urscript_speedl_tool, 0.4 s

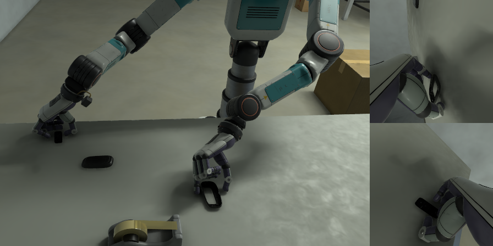R -342 587 691, 1 100 -5, -94 0 -33, 18, tips 17 22 104, 17 74 105, 6 37 87, -9 32 79, -18 33 70. L 99 571 507, 14 70 -70, 98 0 20, 35, tips 13 -10 122, 15 -84 123, 6 -36 87, -9 -31 79, -19 -32 71. Camera 583, 4 59 80, 100 -6 0

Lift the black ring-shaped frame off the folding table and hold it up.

speedl(in_tool([0.000, 0.000, 0.000, 0.00, 0.00, 0.00]), a=5) # right
rq_move(224) # right
set_thumb([0.002, 0.014, 0.000]) # right
set_index([0.001, -0.008, 0.001]) # right
set_middle([0.000, 0.000, 0.000]) # right
set_ring([0.000, 0.000, 0.000]) # right
set_little([0.000, 0.000, 0.000]) # right
speedl(in_tool([0.000, 0.001, 0.000, 0.00, 0.00, 0.00]), a=5) # left
rq_move(180) # left
set_thumb([0.000, -0.011, 0.000]) # left
set_index([0.001, 0.014, 0.000]) # left
set_middle([0.000, 0.000, 0.000]) # left
set_ring([0.000, 0.000, 0.000]) # left
set_little([0.000, 0.000, 0.000]) # left
